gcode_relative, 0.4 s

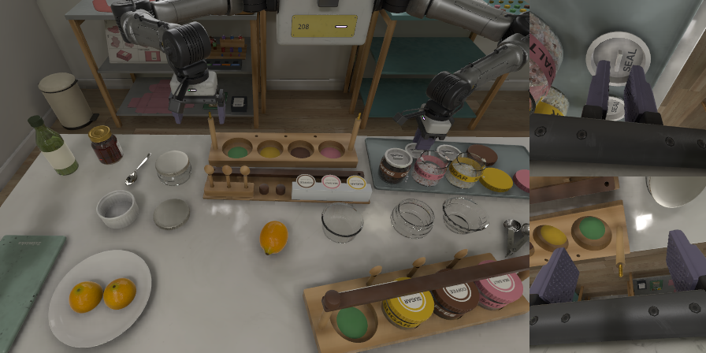R 518 -344 194, 0 0 -100, 0 -100 0, 94. L 447 269 47, -1 0 -100, -100 7 1, 19. Base. Camera 1133 -179 646, -68 -1 -74, -1 100 -1

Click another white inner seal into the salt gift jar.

T2 G91 G1 X0.1 Y-1.7 Z-24.5 A0.0 B-0.1 C-0.2 S18.9
